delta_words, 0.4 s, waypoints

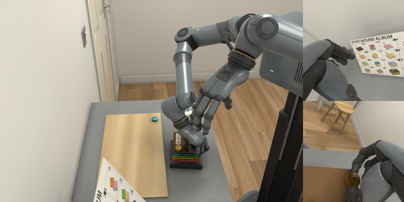R 155 923 947, 0 100 1, 80 0 -60, 11, tips 17 25 108, 25 62 109, 6 44 74, -13 41 66. L 140 491 635, 0 100 0, 79 0 61, 96, tips 17 13 122, 29 -106 123, 6 -107 125, -18 -107 121. Base. Camera 1858, -2 58 82, 100 3 0

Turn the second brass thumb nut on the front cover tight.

R left 2 away 3 cw 47 close 11t502510496i499491495m500500495r500500495 L right 0 B500500500
